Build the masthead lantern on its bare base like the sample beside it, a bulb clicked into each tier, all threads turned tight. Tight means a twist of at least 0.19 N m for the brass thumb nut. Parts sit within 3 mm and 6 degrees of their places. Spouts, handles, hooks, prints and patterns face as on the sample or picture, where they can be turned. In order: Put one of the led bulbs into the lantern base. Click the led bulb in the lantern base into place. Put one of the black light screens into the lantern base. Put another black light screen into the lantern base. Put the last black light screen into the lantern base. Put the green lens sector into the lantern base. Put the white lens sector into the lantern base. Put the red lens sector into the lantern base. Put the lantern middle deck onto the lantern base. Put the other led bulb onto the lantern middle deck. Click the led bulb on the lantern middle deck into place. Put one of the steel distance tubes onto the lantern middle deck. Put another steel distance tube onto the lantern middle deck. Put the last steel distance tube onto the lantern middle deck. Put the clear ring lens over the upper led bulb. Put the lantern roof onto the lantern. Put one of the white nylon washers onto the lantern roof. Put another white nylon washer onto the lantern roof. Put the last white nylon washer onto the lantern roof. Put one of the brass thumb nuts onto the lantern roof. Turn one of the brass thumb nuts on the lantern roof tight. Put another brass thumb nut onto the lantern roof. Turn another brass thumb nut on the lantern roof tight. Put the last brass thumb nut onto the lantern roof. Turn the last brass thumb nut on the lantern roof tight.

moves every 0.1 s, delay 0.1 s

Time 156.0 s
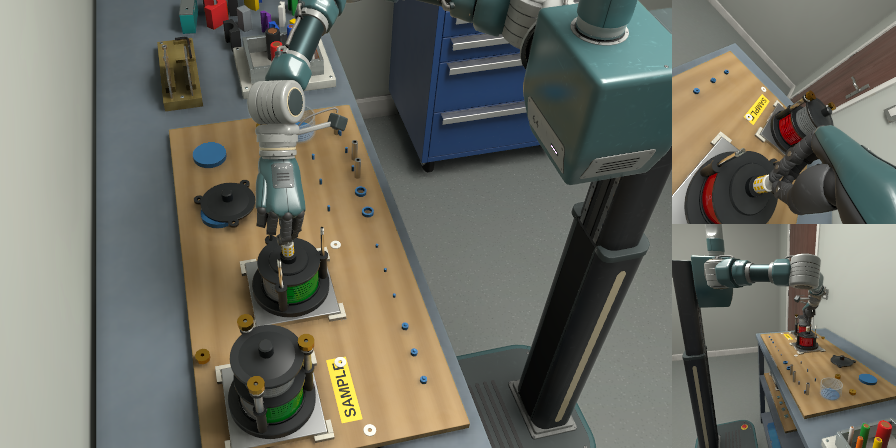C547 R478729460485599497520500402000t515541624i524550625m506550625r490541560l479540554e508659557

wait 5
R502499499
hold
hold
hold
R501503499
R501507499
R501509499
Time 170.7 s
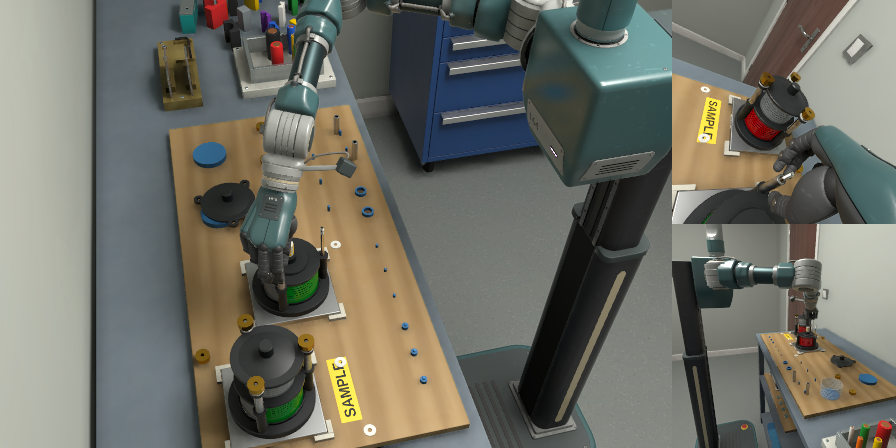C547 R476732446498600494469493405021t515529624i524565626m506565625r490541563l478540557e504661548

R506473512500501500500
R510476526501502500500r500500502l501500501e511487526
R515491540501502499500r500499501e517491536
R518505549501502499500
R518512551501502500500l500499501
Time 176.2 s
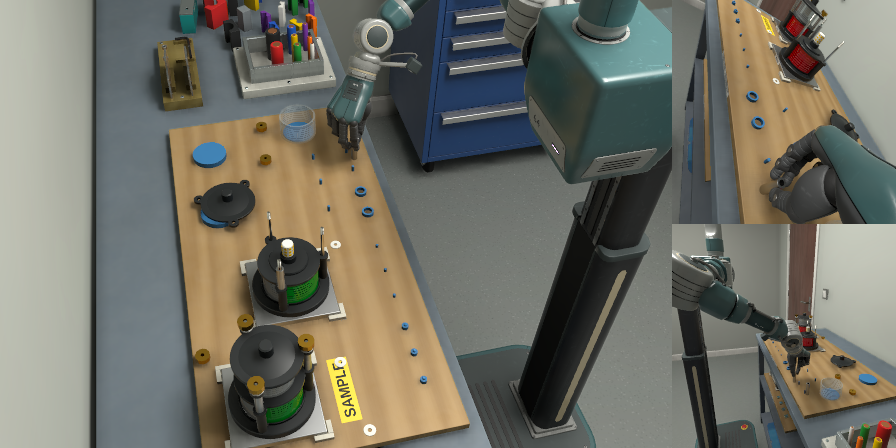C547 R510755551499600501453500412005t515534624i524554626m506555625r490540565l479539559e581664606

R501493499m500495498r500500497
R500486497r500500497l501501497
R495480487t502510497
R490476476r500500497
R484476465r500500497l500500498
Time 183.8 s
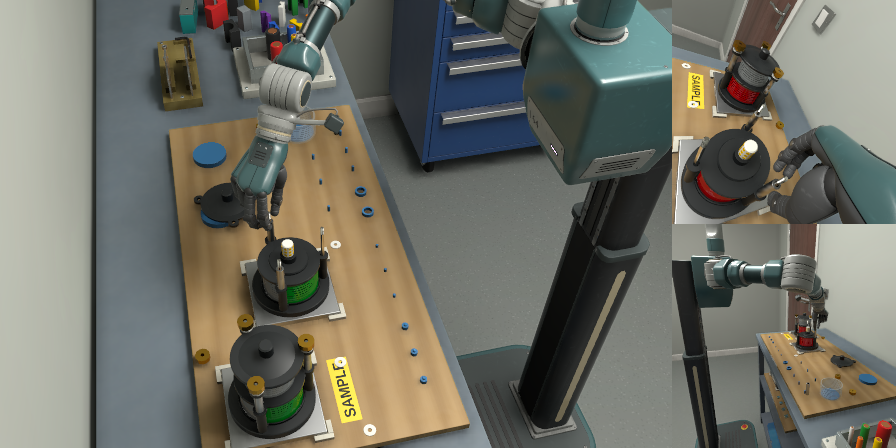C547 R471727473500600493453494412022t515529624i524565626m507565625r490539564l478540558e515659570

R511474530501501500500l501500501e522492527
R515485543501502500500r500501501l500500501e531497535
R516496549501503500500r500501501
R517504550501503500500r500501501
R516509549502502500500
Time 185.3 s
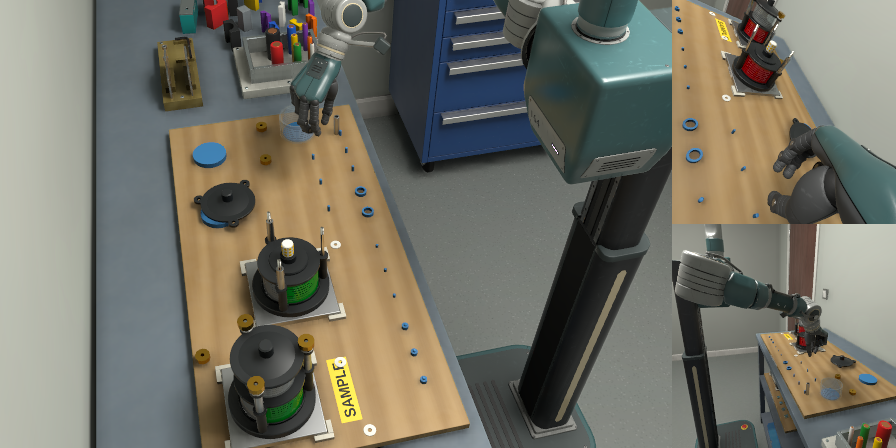C547 R493738548499600499442499419021t515529624i524565626m507565625r490540566l478539559e574664605

R515519546501502500500
R515518543502502500500
R513515538502502500500
R509511528
R506507518501501500500
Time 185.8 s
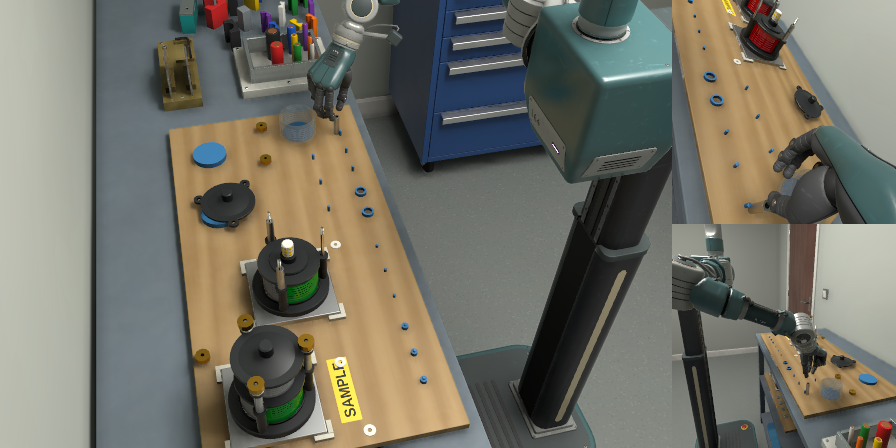C547 R501747570499600501439500421021t515529624i524565626m507565625r490540566l478539559e586665606

R502503508
R501500502
hold
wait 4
R500499498
hold
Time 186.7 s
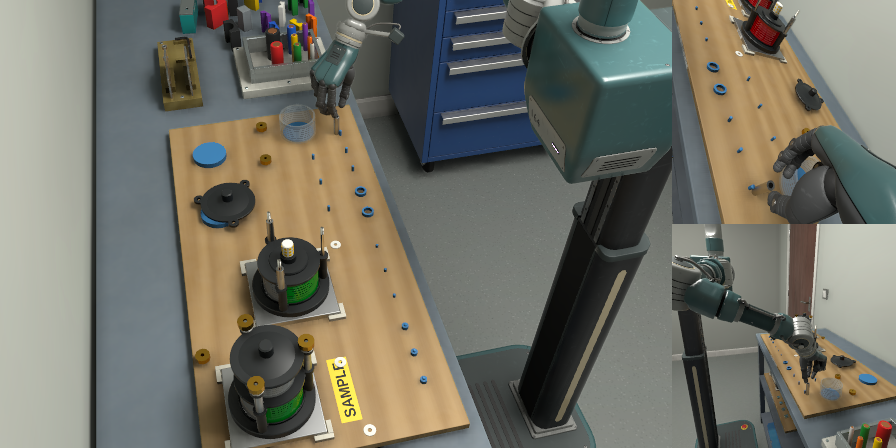C547 R501748573499600502438501421021t515529624i524565626m507565625r490540566l478539559e586665606

hold
hold
R501503499t500498500i500502500m500502500
R501508499
R501511499
R501512500
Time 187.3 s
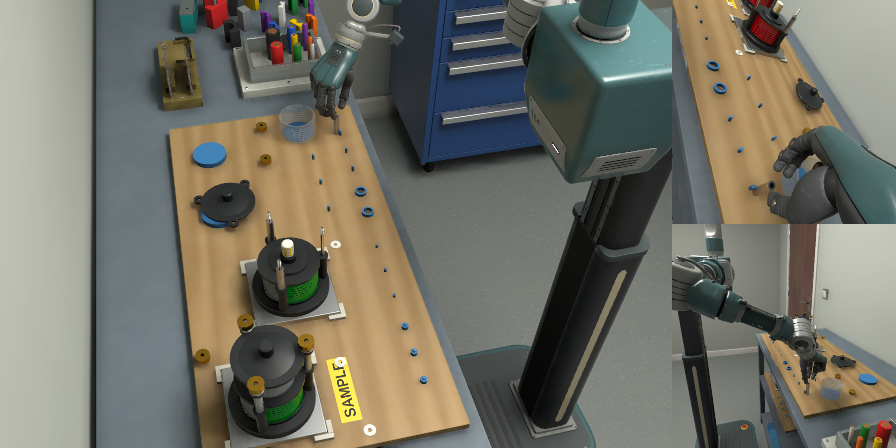C547 R501750572499600502438501421025t515527624i524566626m507567625r490540566l478539559e585665606

R501511500
R501508499
R501504498
hold
hold
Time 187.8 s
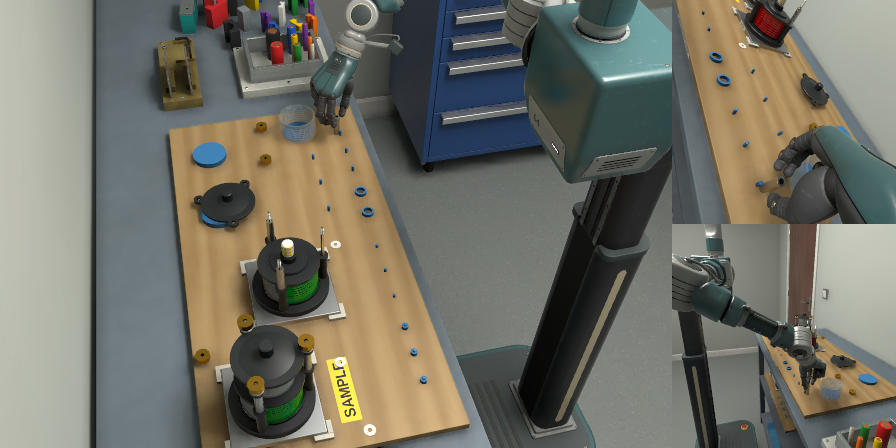C547 R501755573499600502438501421025t515527624i524567626m507567625r490540566l478539559e583665606

hold
Rt500506500i500494500m500495500
hold
Ri500493500m500495500
Rt500505500i500493500m500495500
Rt500504500i500494500m500495500
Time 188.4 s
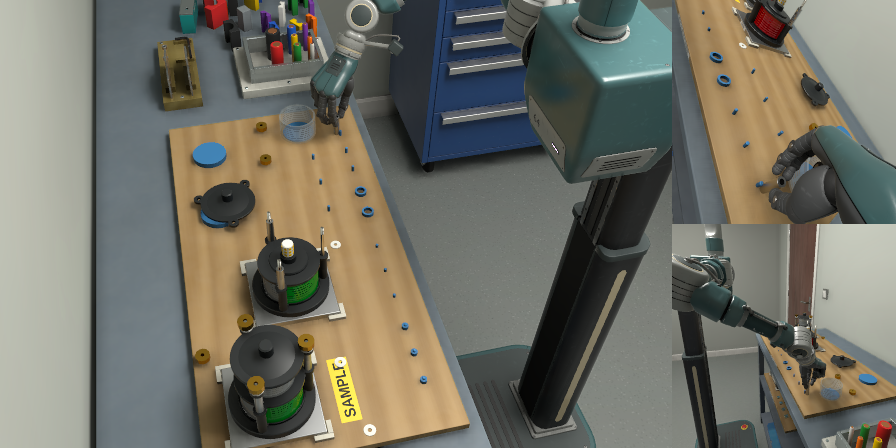C547 R501755572499600502438501421012t515533624i524559626m507561625r490540566l478539559e583665606

Rt500504500i500493499m500495500
Rt500505500i500493499m500495500
Rt500500499i500498500m500497500
Rt501507498i499497499m499498499
Rt502514495i498495497m499495497r500500497l500500498
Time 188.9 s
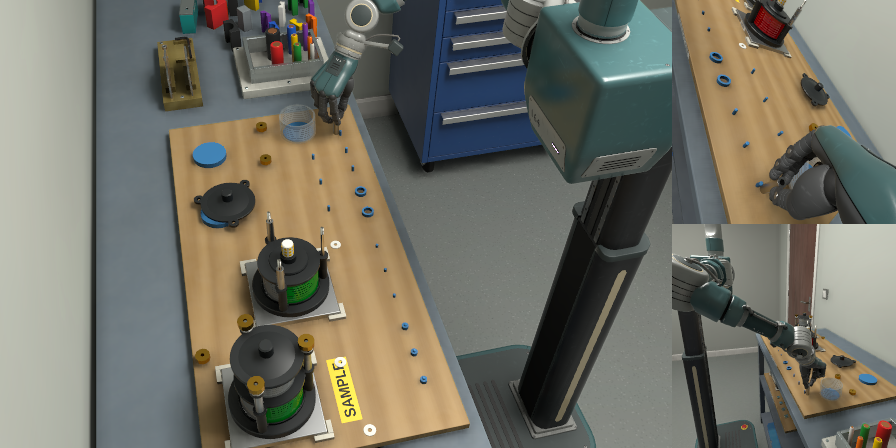C547 R501755572499600502438501421006t515534625i524554626m507557626r490540566l478539559e583665606

Rt502516495i498494497l501500497
Rm500494497
R500495499i498493498m500493497r500500497l501501498
R500488499t501512496l501500498e506502500
R501482490r500500497l500500498e507502500
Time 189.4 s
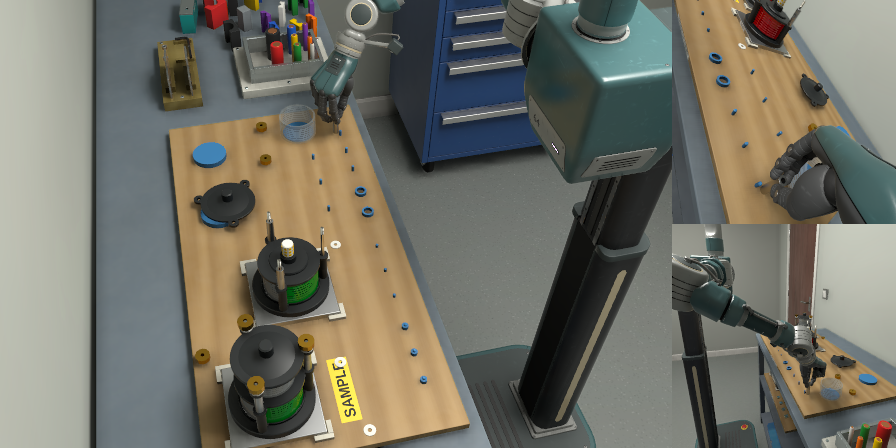C547 R501753573499600502438501421003t515537624i524554626m506557625r490540561l479540556e584665606

R500478475e502499500
R499477461r500500497l500500498e495497500
R498479452e489496500
R498481448l500501498e484497500
R498482447r499501498l500501498e479498499
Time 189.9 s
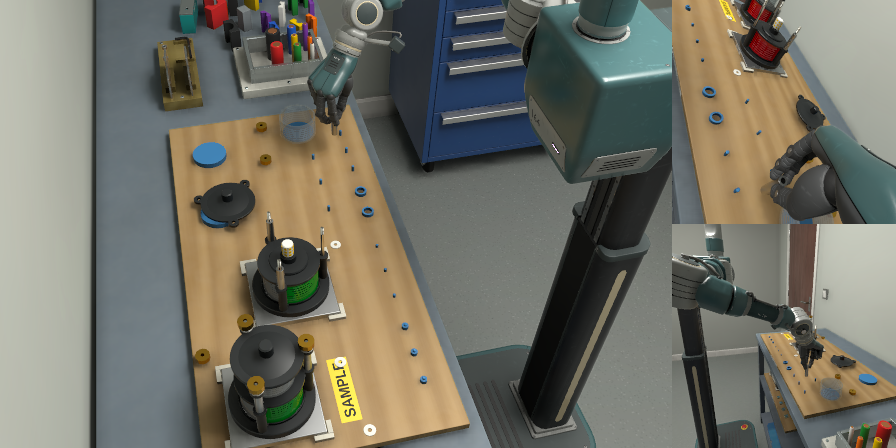C547 R500742553499600502438501421003t515537624i524554626m506557625r491540558l479540553e581664606

R498482447
R498482447
R499482447r500502499l500501499
R498482447
R498483447
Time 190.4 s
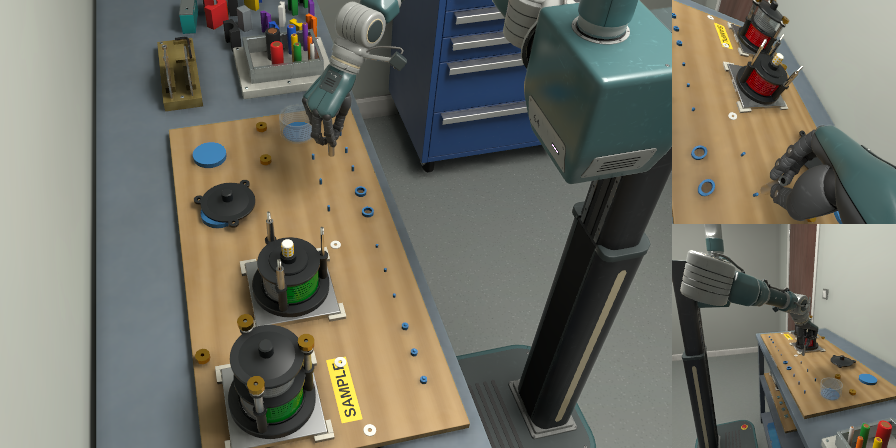C547 R498733527498600502438500421003t515537624i524554626m506557625r490542556l478541551e568663604

R498483447
R499482448
R499482448e453494478
R498482448e453491472
R498482447e452490467
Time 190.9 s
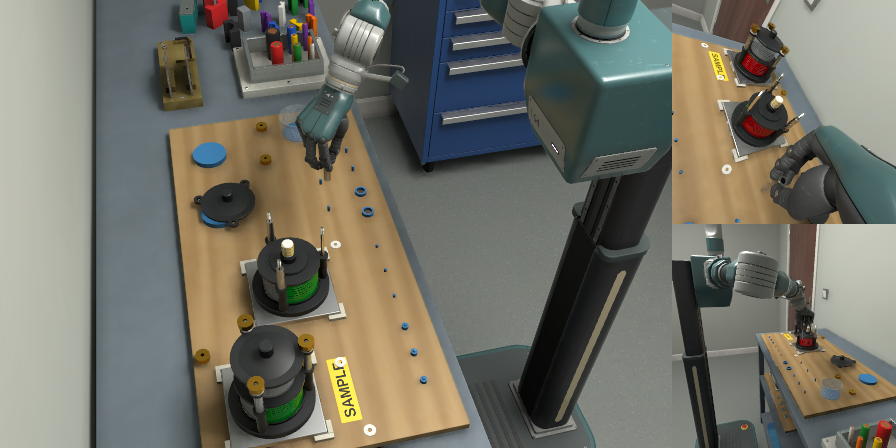C547 R496723496498600501438500421003t515537624i524554626m506557625r490542556l478542551e538660592

R499482448
R499482448
R499484450
R499485453e468489459
R499489462
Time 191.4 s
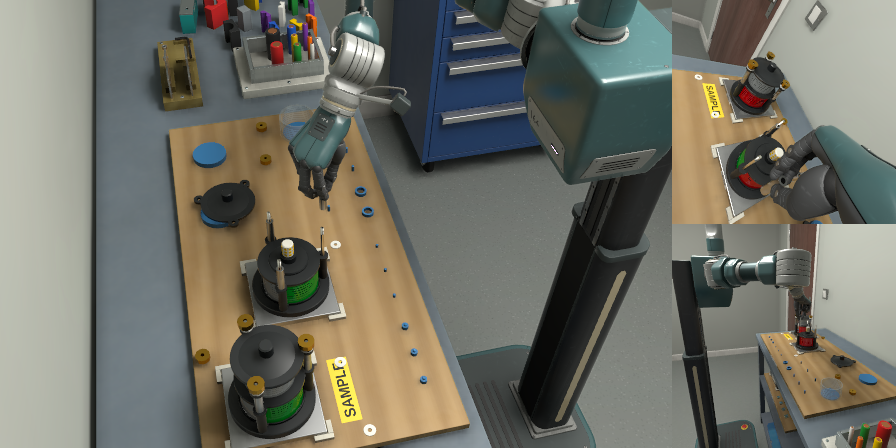C547 R494715472499600501438500421003t515537624i524554626m506557625r490542556l478542551e519657575

R500495476
R501500489
hold
hold
hold
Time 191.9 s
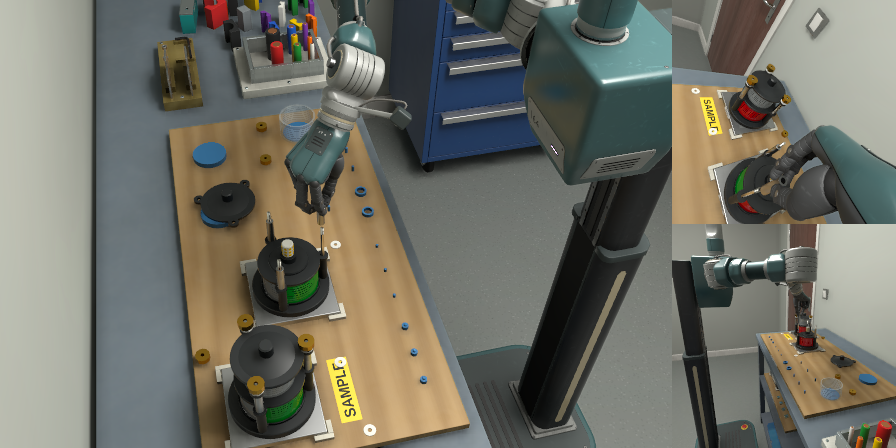C547 R494713463498600501438500421003t515537624i524554626m506557625r490542556l478542551e512654564

R501500498
R502501498498500501500
R503503499496500501500
R504504501495500501500
R503505501496500501500
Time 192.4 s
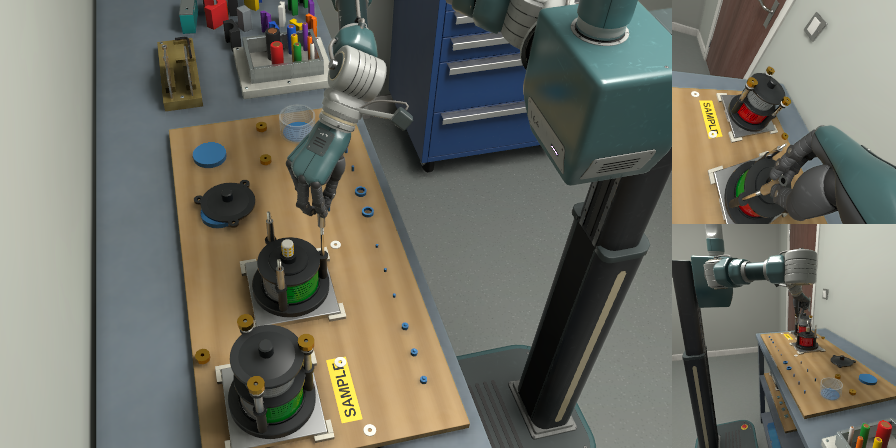C547 R494714463498600497438496421003t515537624i524554626m506557625r490542556l478542551e512656565

R502505499
R501505499
R501505499
R501505499
R501505499
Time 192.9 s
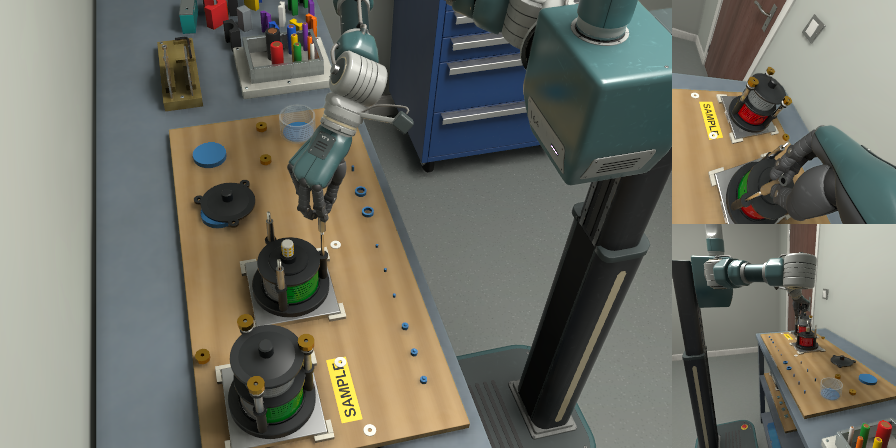C547 R494717463497600495438494421003t515537624i524554626m506557625r490542556l478542551e513658567

R502505499t500512496i498493497m499492496r500501500
R502505499
R502505499
R501505499
hold
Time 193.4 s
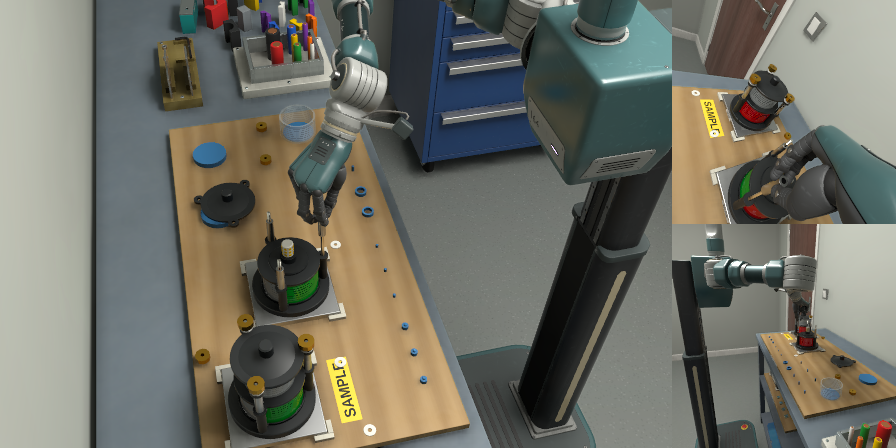C547 R494720463497600494438494421003t514537624i524553625m506556625r490543556l478542551e513660567

R501503500t501514495
Rt501510497i499495498m500494497
hold
hold
hold
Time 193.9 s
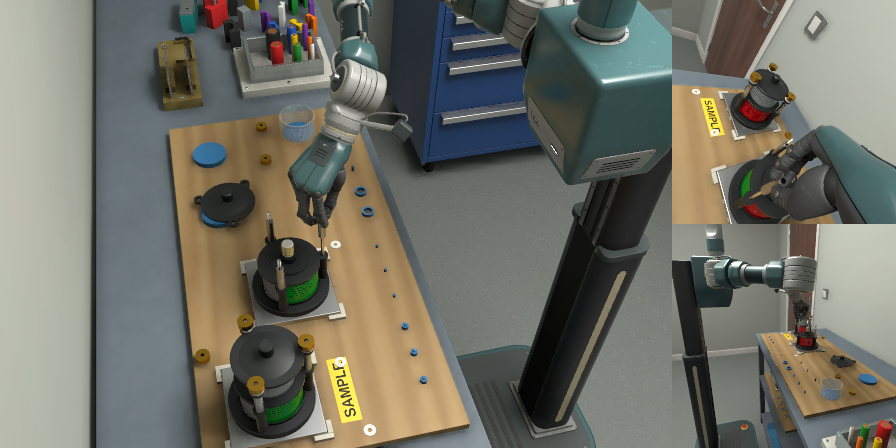C547 R494721463497600495438494421003t514537624i524553625m506557625r490543556l478542551e513661567

hold
R502499500
hold
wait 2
R502508498501500500500
R502516498
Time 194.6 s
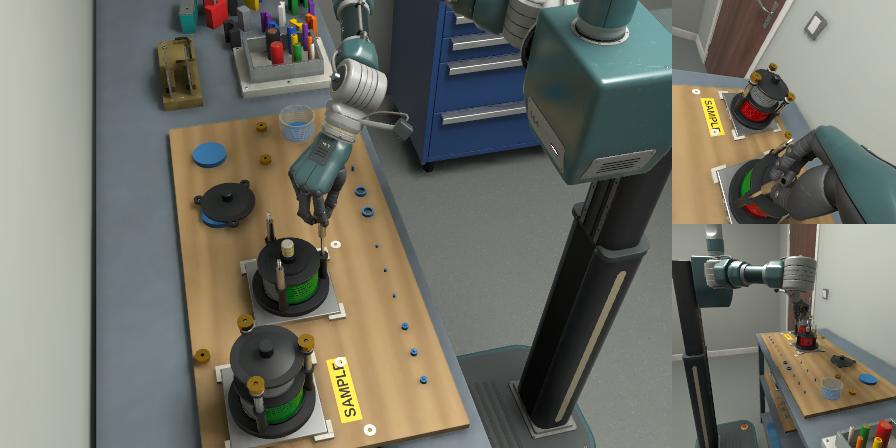C547 R494721463497600495438494421003t514537624i524553625m506557625r490543556l478542551e513661566

R501523498502500500500
R501526499
R502521499501500500500e499509498
R502513499e499503498
R501506499e500502500
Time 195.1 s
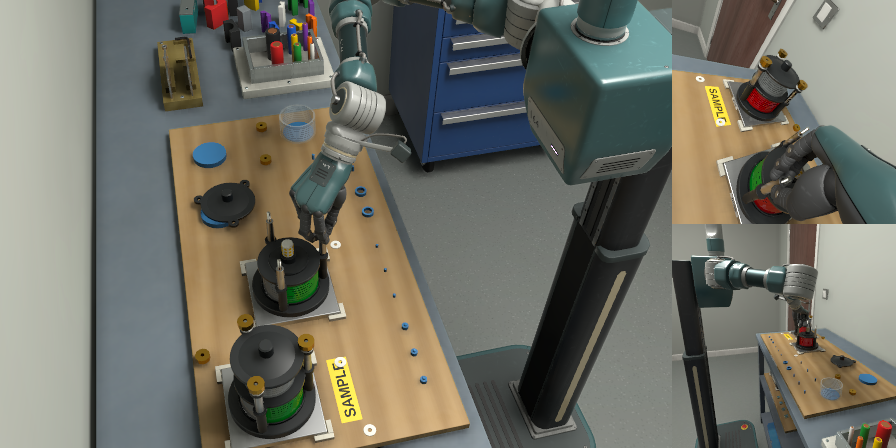C547 R495732463497600497438496421003t514537624i524553625m506557625r490543556l478542551e512666564

hold
hold
hold
Rt500505498i499498499m500497498
Rt500499500i500499500m500499500
Ri500501500m500501500
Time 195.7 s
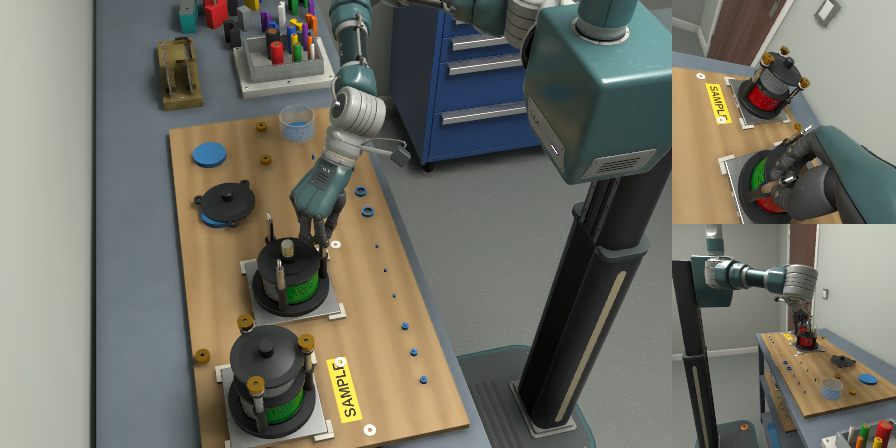C547 R494733463497600497438496421005t514536624i524553625m506557625r490543556l478542551e512667564

Rt500499500i500502500m500502500
Rt500498500i500503500m500503500
Rt500497500i500503500m500503500
Rt501493500i500510500m500507500r500498503l500499503
Rt501495500m500505500r500497504
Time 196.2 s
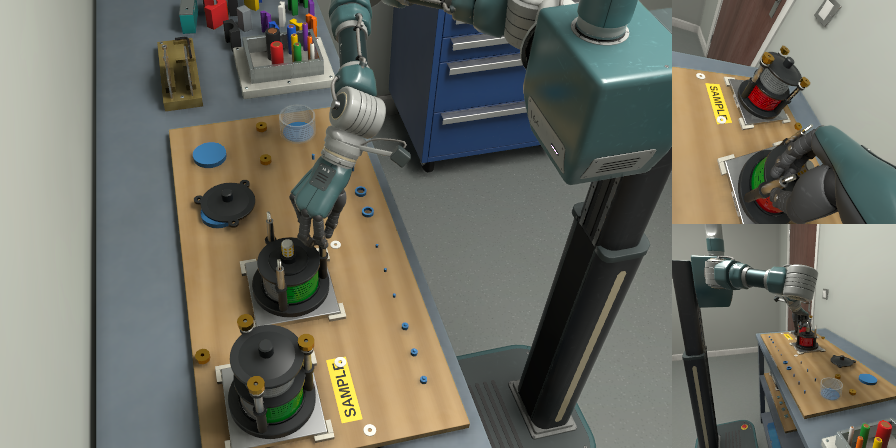C547 R494734463497600497438496421013t514532624i524558625m506561625r490543557l478541551e512667564

Rt501497500r500498506l501498506
Rl500499504
R502496499m501500500l500500503
R501491499r500500502l500500502
R501486499r500500502
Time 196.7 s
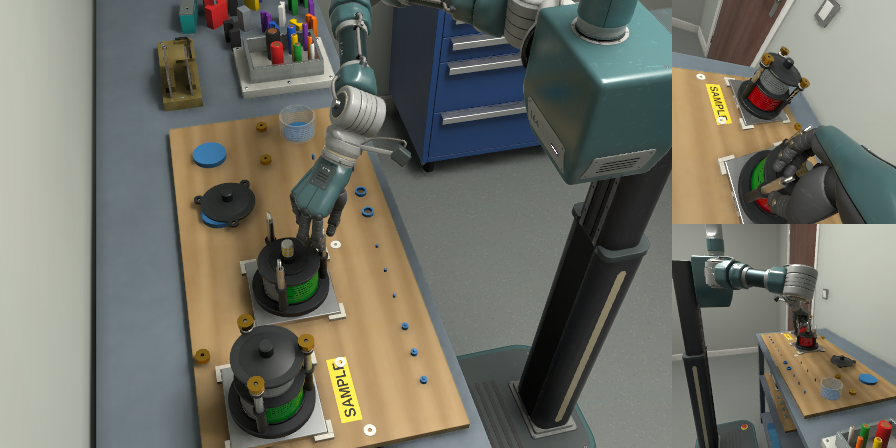C547 R495733463497600497438496421021t515529624i524565625m506565625r490541562l478540557e512667564

R501485499r500500502
R501488499r500500502l501500501
Rr500500502
R502499500
Rl500499501
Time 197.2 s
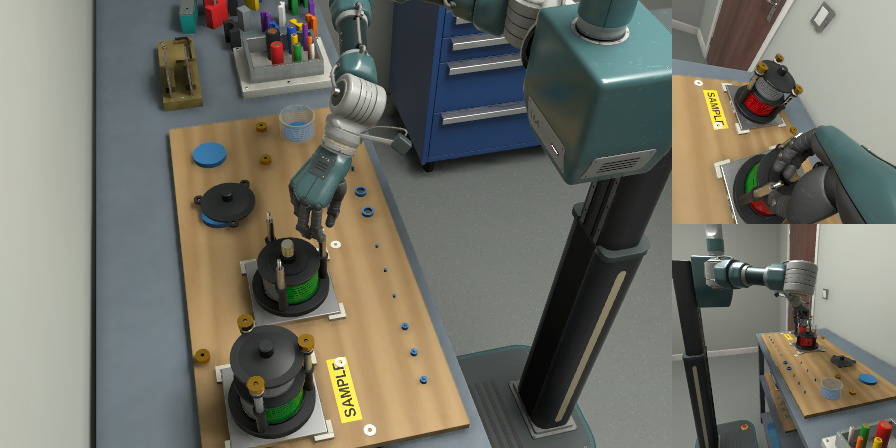C547 R494727463497600497438496421021t515529624i524565625m507565625r490541566l479540559e512664565

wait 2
R501497504t500497500i500503500m500503500
R499495511t500491500i500508500m500509500
R498497524500501500500t500486500i500513500m500514500
R496502536501502500500t500483500i499517500m500517500
R495507544501502500500t500482500i499518500m500518500e529496535
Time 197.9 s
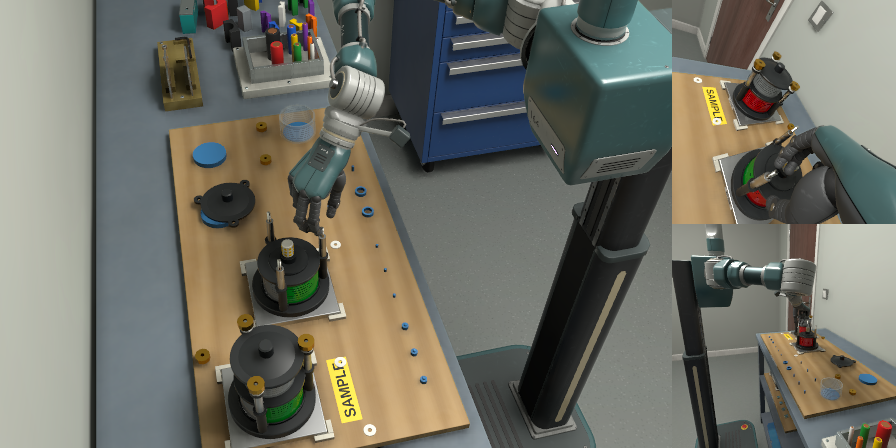C547 R493726470497600497438496422042t515519624i524575625m507575625r490541566l479539560e519663574

R494510547501502499500t500482500i500518500m500518500
R494510548500502500500t500482500i500518500m500518500
R494510549500503500500t500487500i500512500
R494510549501503500500
R494511549
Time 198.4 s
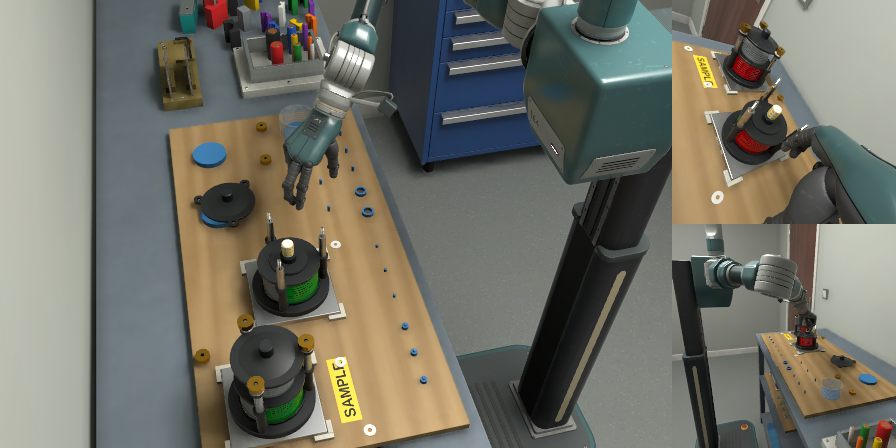C547 R490731497498600498434497425093t515493624i524601626m507601625r490541566l479539560e538663592

R494511549501502500500
R493511549501503500500
R493510548
R494510548501502500500
R494511549501502500500
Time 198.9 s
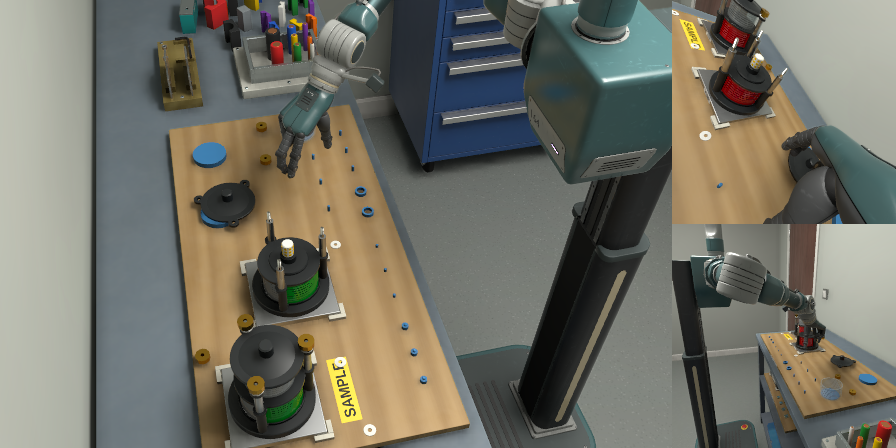C547 R486738524498600500431498427094t515492624i524602626m507602625r490541566l479539560e556663601

R494511549501502500500
R493510549501502500500
R493510549501503500500
R494510549
R494510548501502500500
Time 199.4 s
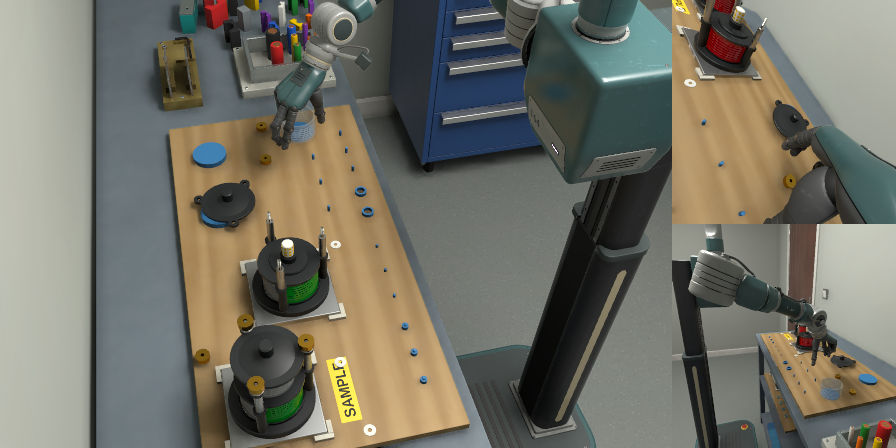C547 R482743551498600501428499431094t515492624i524602626m507602625r490541566l479539560e566663604

R494509545501502500500
R495508539501502500500
R497506529
R499504518
R500501508
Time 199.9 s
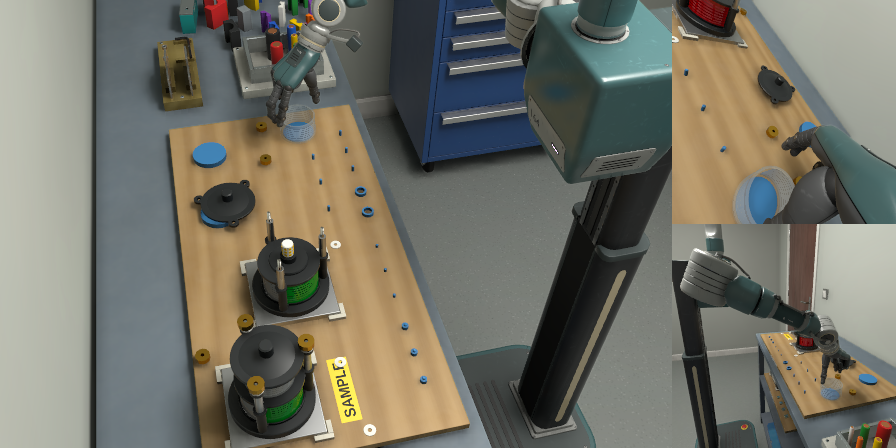C547 R479748572499600502426500433094t515492624i524602626m507602625r490541566l479539560e567663604

hold
hold
hold
hold
R501503498
R502507498500501500500
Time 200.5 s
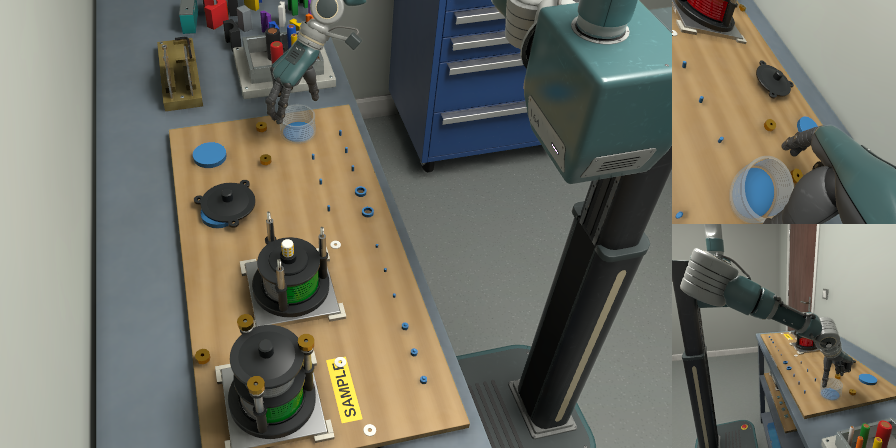C547 R479748574499600502426500433094t515492624i524602626m507602625r490541566l479539560e567663604

R502511499
R502512499
R501511499
R501508499
hold
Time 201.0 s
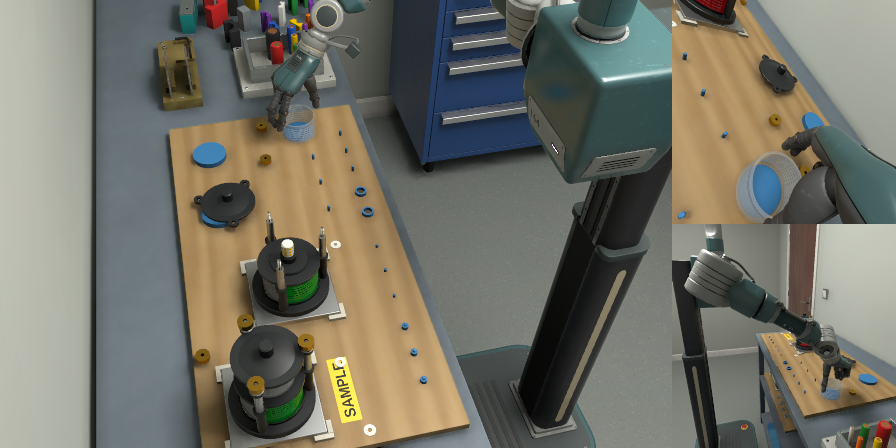C547 R479755574499600502425500433094t515492624i524602626m507602625r490541566l479539560e564663603

R502500498
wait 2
R501499499
hold
Rt500505500i500496500m500495500
hold
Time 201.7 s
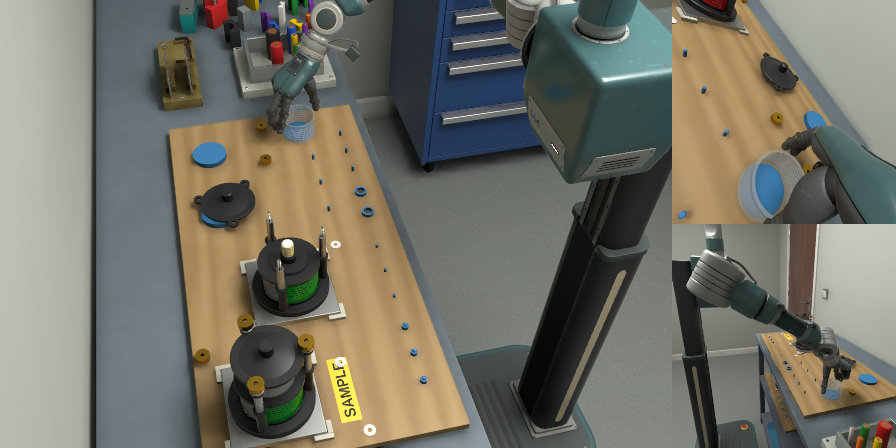C547 R479755574499600502425500433094t515492624i524601626m507602625r490541566l479539560e564663603

Ri500496500m500495500
Rt500504500i500497500m500495500
Rt500505500i500496500m500495500
Rt500505500m500495500
Rt500504500i500497500m500495500
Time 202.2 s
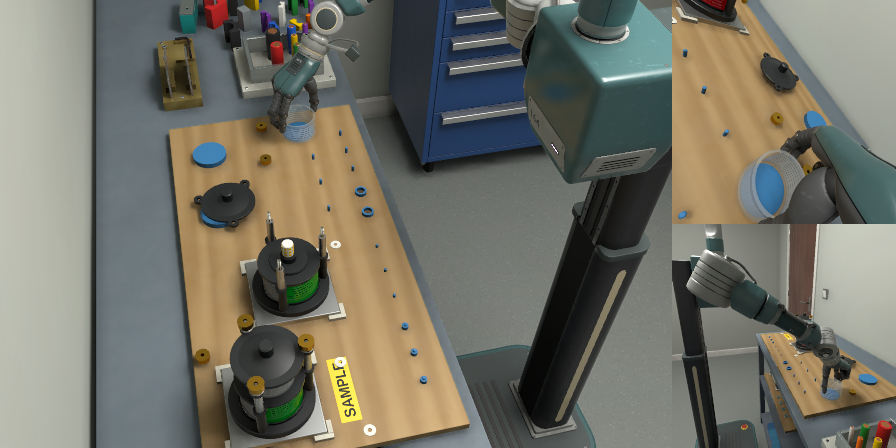C547 R479755574499600502425500433077t515501624i523593626m507592625r490541566l479539560e564663603

Rt500499500i500497500m499500500
Ri500497500
Rt500501500i500501500m500499500
Rt500508501i501500500m500497500r500500499l500500499
Rt500514501i500496501m500494500r500500497l501500498
Rt500517500i500493500m500492499l501500497
Rt500515500r500500497
R501495499t501514500m500491499r500500497l501500497
